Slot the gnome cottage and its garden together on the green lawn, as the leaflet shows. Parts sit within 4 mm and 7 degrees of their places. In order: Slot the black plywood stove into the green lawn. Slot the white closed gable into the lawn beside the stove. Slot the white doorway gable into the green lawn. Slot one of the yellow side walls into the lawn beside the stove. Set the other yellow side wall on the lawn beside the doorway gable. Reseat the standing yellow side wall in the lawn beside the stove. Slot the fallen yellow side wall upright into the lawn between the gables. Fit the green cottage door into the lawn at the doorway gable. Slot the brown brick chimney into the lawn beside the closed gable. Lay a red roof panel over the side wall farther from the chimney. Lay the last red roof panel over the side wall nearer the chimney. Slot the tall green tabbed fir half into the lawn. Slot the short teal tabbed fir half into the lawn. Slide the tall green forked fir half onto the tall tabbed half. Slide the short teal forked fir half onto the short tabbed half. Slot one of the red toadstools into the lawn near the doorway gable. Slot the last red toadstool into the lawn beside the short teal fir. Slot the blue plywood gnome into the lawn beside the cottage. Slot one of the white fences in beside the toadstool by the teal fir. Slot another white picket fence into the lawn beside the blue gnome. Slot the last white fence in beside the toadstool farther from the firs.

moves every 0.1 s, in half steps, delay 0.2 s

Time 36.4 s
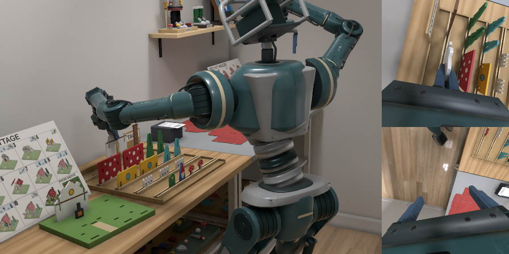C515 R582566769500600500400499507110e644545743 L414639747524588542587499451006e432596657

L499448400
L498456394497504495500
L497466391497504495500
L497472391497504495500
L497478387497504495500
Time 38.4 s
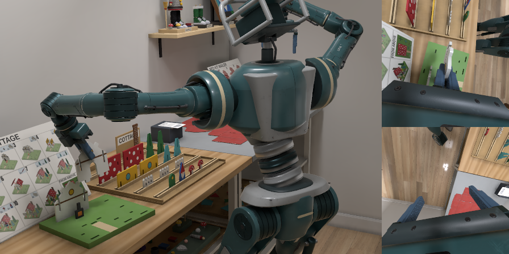C515 R583566769499600501400499507110e644545743 L412629635537587532580487442006e451569574

L498580426498502498500e505508493
L500582449
L499574473
L500550492
L500524498
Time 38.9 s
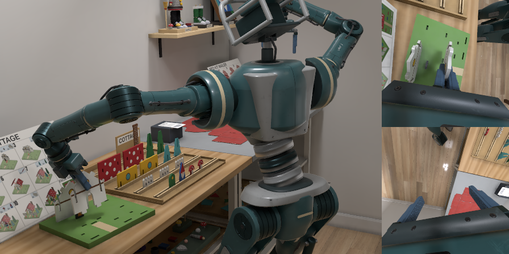C515 R582566769499600501400499507110e644545743 L412646618539587531579485441006e453570572

hold
hold
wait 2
L500508500
L500516500498502500500
L500516500
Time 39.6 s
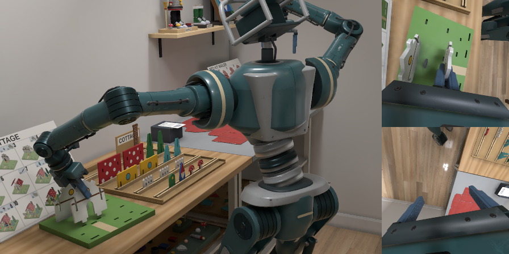C515 R582566769500600500400499507110e644545743 L412651618539587530580485441006e451571574

L500512500
L500508500
L500504502
L497502504
hold
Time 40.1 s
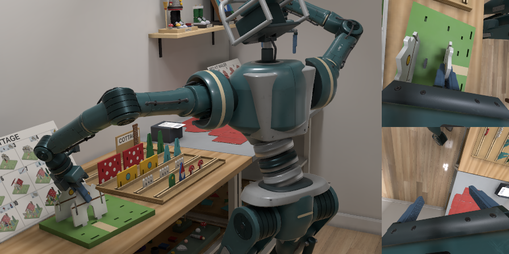C515 R583566769499600501400499507110e644545743 L412654618539587529579484441006e450572575

L495502503
hold
L500502502503500505500
L502502500506500509500
L505504497510500512500
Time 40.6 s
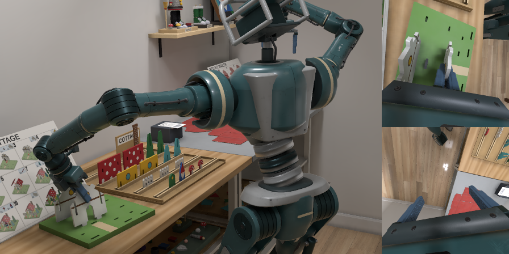C515 R582566769500600501400499507110e644545743 L411655618540587529579484441006e450572575

L507506495510500512500
L507508493512500512500
L509510494510500512500
L507508495506500509500
hold
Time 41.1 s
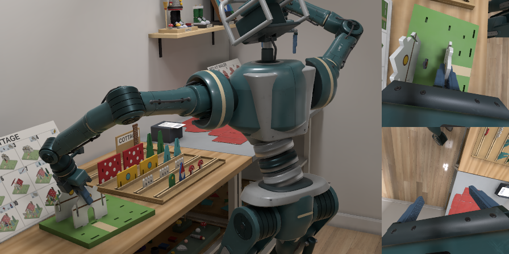C515 R582566769500600501400499507110e644545743 L413656617531588536580497440006e455570570

hold
hold
L500500500500500500500
hold
hold
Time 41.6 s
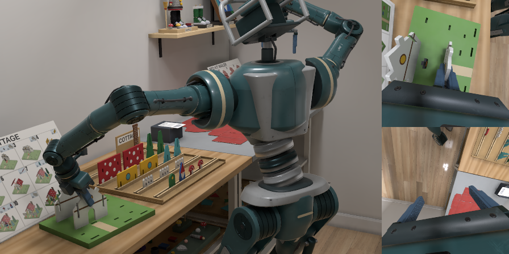C515 R582566769500600501400499507110e644545743 L413656617528588538580501440006e456570569

hold
L500500500500500500510
L500500500500500500508
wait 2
L497488495
L487460483
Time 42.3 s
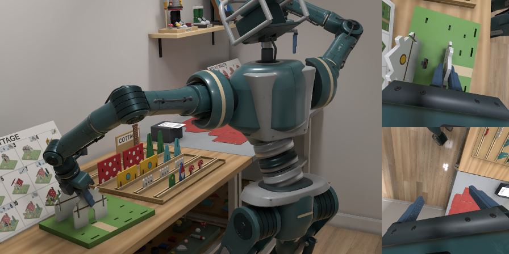C515 R582566769500600501400499507110e644545743 L413656617528588538580501440014e456570569

L479436473
L477428473
L485436493498500500511
L500452531496498501500
L515468570493498503500
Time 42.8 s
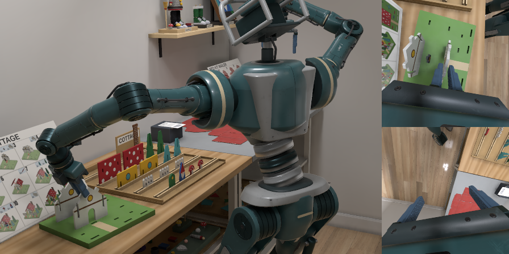C515 R582566769500600501400499507110e644545743 L409643612528588538580501440014e459566568

L522480594489496506500
L526486605486496509500
L528492609486496511500
L529496612486496509500
L530500610486494509500
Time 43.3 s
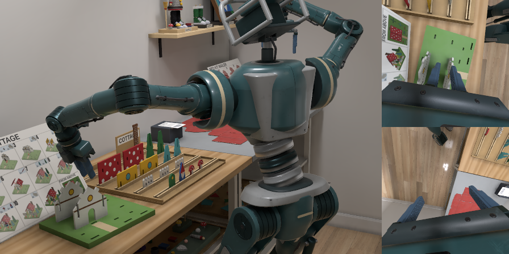C515 R582566769500600501400500507110e644545743 L414636632522593530582499442025e456563572

L530502610486494509500
L530506608486494511500
L530510610486494509500
L530514610486494509500
L528518607486494511500
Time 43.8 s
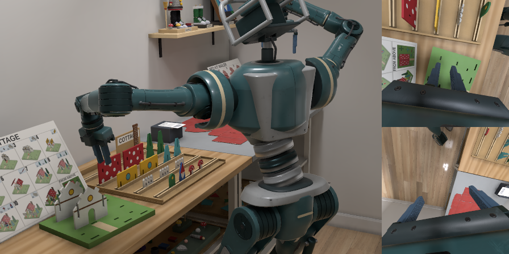C515 R582566769500600501400500507110e644545743 L421637661512598517584499446025e440573585

L528524605486494511500
L529532603486494509500e464584623
L528546597486494509500e478570622
L523558580490496508500e491554598
L515564548495498505500
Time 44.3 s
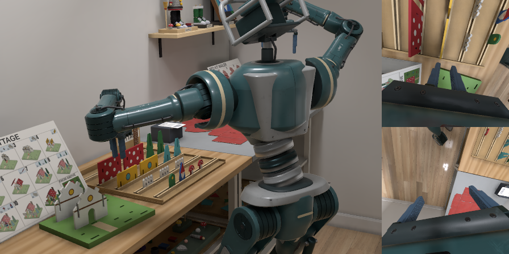C515 R582566769500600501400500507110e644545743 L429644688504600504587499451025e429596615

L506556522
L503530507
L502510502
hold
hold
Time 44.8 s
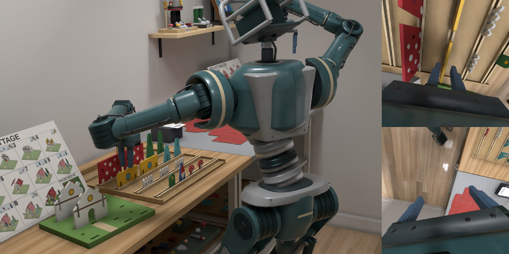C515 R582566769500600501400500507110e644545743 L431656698500600500588499452025e429603623

L498514498
L498530498
L498534498
L500528498
L500520500
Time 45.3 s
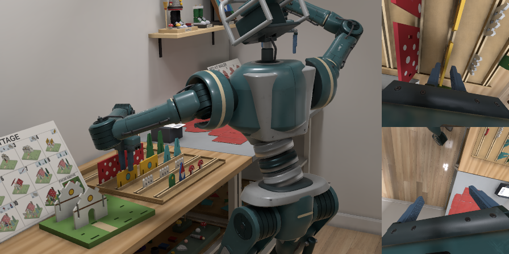C515 R582566769500600501400499507110e644545743 L431660697500600500588500452025e429603623

L500514500
hold
L500502500
L500500500500500500475
hold
